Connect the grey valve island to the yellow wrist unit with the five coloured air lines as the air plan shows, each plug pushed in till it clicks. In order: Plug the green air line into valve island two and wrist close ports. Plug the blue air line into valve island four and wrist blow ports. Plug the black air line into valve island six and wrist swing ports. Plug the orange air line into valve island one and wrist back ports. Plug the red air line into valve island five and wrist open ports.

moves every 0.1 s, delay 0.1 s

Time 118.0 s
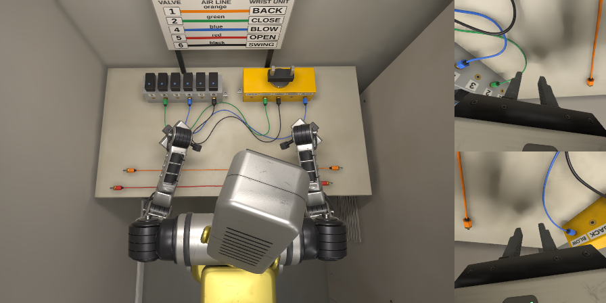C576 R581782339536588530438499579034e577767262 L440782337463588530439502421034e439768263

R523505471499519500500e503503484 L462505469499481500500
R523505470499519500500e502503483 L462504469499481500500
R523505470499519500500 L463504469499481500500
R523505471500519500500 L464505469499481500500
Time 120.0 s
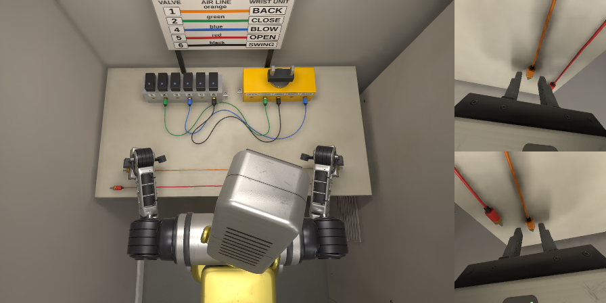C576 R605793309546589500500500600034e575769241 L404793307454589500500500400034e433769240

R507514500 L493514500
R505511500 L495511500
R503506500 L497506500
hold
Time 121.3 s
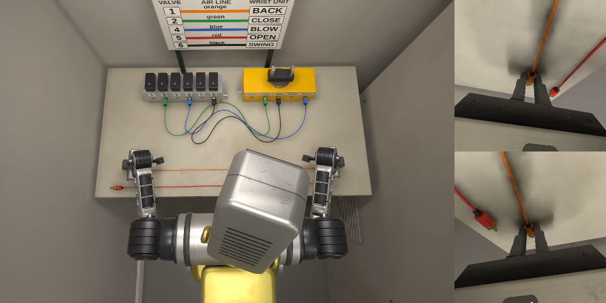C576 R607797309545589501497500600017e576769240 L402797308454589501497500400017e433769238

R490475515500485500500 L505476516500515499500
R486477519500482500500 L506477520500518499500
R483482522500481500500 L507482523500519500500
R482488524500481500500 L509488525500519500500
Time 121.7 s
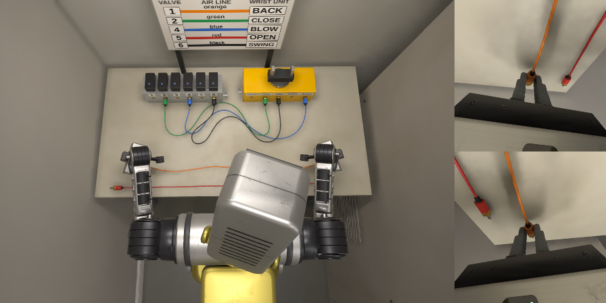C576 R602787316544589512474500597017e580768243 L404788315456589512475500403017e429768242

R481493526500481500500 L510492527500519500500e487496513
R479496527500481500500 L510495527500519500500
R479497527500481500500 L510497527500519500500
R479497527500481501500 L511498528501519500500
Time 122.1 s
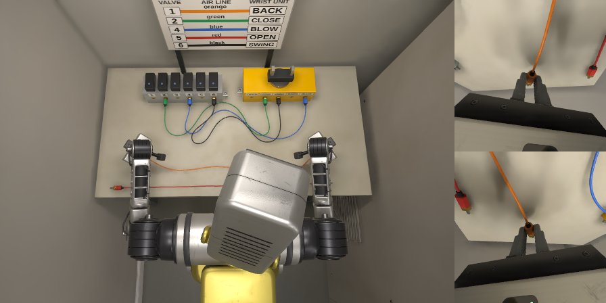C576 R593784327540589523448501586017e582768250 L408784326461589523449500414017e424766247

R479498527501481501500 L511498528501519500500
R478498527501481500500 L511497527500520499500
R478497526500480500500 L511497527500520499500
R478497527500480500500 L511497527500519500500
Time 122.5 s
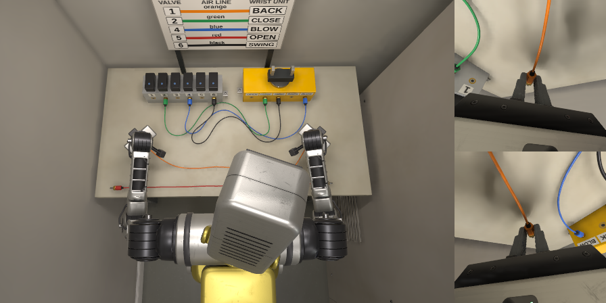C576 R584783339531589534426500568017e583767257 L413783338469589534426500432017e420765253

R478497526500481501500 L511497527500519500500
R478497526500481501500 L511497527500519500500
R478497526500481500500 L511497527501519500500
R478497526501481500500 L512498526501519499500
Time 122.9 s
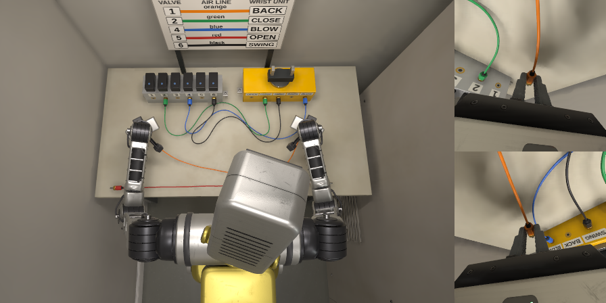C576 R575782350520589540410500544017e583765265 L418782349480589541410500455017e418762261

R478498525501481500500 L511498526500519499500
R480501525500481500500 L510500526500519500500
R482504524500481500500 L510503525500519500500
R487508520500484501500 L508509520501517500500
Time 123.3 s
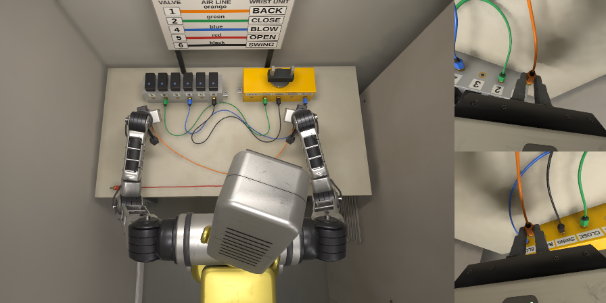C576 R565783362507589545401501514017e583761274 L423782362494589545401500486017e416758270

R493512515500487501500 L504512515501513500500
R498512512501492500500 L502512512500508500500
R500509510501496500500 L500508510500504500500
R500505508 L500505507
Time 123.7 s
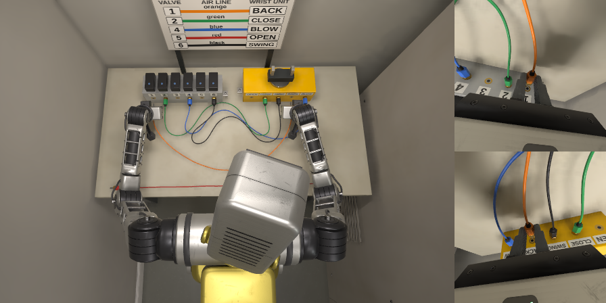C576 R564787368501589546400500501017e583760276 L424787367500589546400500499017e415757272

R500502505 L500503505
R500501502500500500500
hold
hold
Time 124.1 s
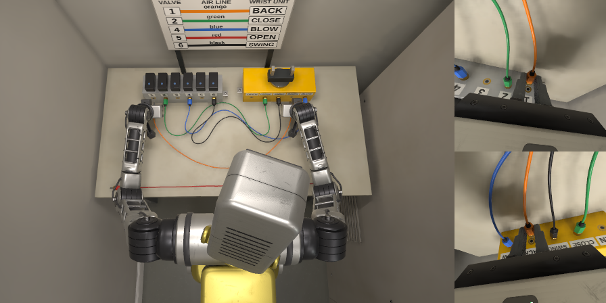C576 R564788369500589546400500500017e583759278 L424788369500589546400500500017e416756274

hold
R503500503 L498500503
R506501507 L496500507
R506501509500499500500 L497500509
R503500509 L499500510
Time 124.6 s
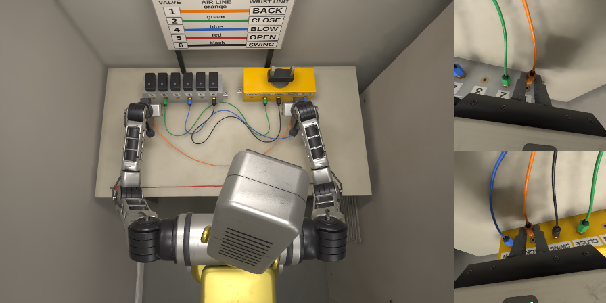C576 R565788371500589546400500500017e583759279 L423788371500589546400500500017e416756275

R501500508 L499500509
R499500508 L499500508
R499500508 L500500508
R500500509 L500500509
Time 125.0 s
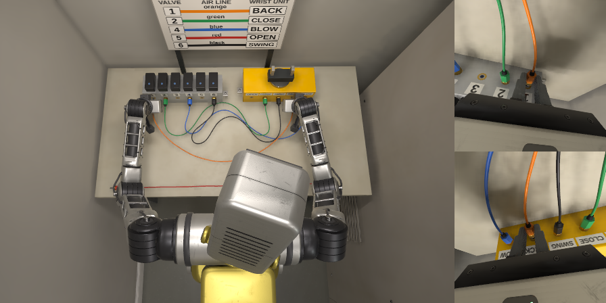C576 R565788375500589546400500499017e583757281 L423788374500589546400500500017e417754278

R501501511 L499500511
R500501512 L499500512
R500501512 L499500512
R500501514 L500501514501500500500
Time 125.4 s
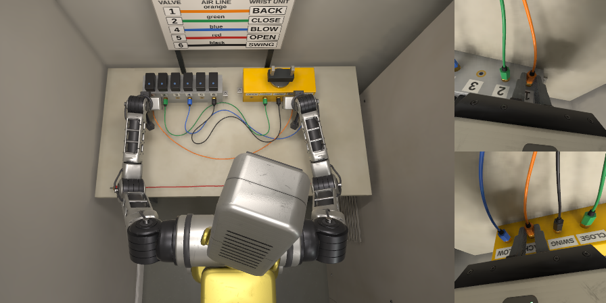C576 R565788377500590544400500499017e581755285 L423788377500590544400500500017e419753282

R501501513 L500501513
hold
R501501506 L500501506
R501501503 L500500502
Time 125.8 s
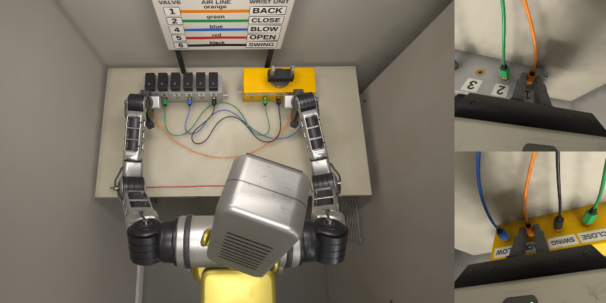C576 R565788378500590544400500499017e581755286 L423788377500590544400500500017e419752284

R501501500 L500500500
R501501498 L500500498
R501501497 L500500497
hold
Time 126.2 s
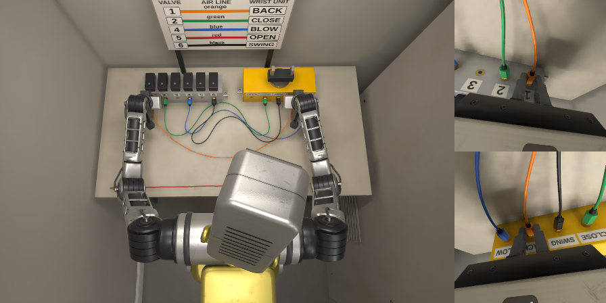C576 R565788378499589546400500499017e582756284 L423788377500589546400500500017e418753282

hold
R501501498499501500517 L500500497500500500517
hold
R500500498
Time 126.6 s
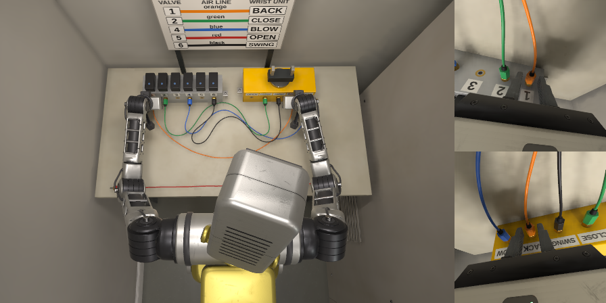C576 R566788378500589546400500500034e582756284 L423788377500589546400500500034e418753281

hold
R500499500 L500500500
R500494497500502500500 L500494498500498500500
R501487494500505500500 L499487494500494500500
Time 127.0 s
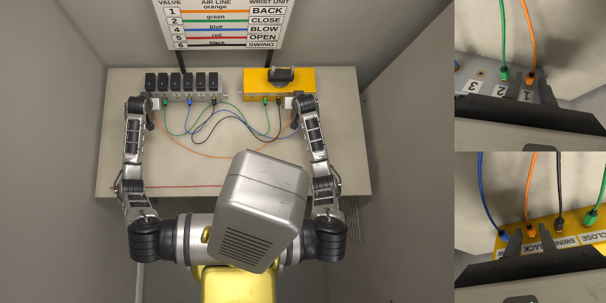C576 R566788377500589545400500500034e582756284 L423788376500589546400500500034e418754281

R503480486500510500500 L497480486500489500500
R505477479500515500500 L495476479500485500500
R507482473500518500500e503506488 L492482472499482500500
R510491470500519500500 L489491468499481500500
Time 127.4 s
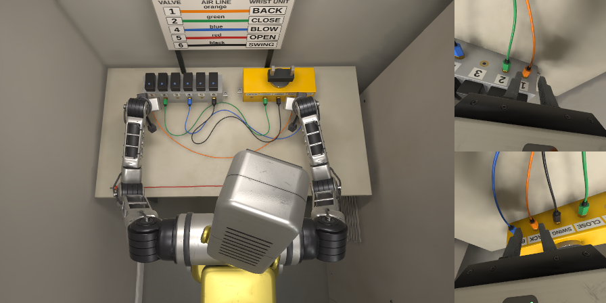C576 R567779370507589545401500517034e582757282 L422779370492589546402501482034e417755278

R512499466499519500500 L487499465500481500500
R513503464499519500500 L486503463500481500500
R513505464500519500500 L485505462499481500500
R513505464500519500500 L486505462499481500500
